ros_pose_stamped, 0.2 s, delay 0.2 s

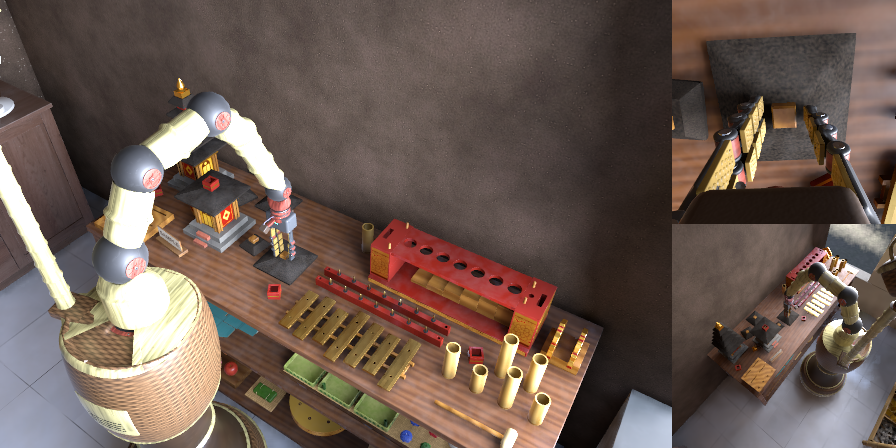R 550 -157 51, 0 0 -100, -22 -98 0, 44. Base. Camera -657 -854 1422, 68 29 -67, 37 -93 -2
pose: {position: {x: 0.5499, y: -0.1566, z: 0.0510}, orientation: {x: -0.994, y: 0.111, z: 0.001, w: 0.000}}
gripper: {position: 0.0439}
base: {forward: 0.0000, left: 0.0000, turn_left: 0.000}

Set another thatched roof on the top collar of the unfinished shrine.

pose: {position: {x: 0.5498, y: -0.1567, z: 0.0513}, orientation: {x: -0.994, y: 0.107, z: 0.001, w: 0.000}}
gripper: {position: 0.0169}
base: {forward: 0.0001, left: 0.0000, turn_left: 0.000}
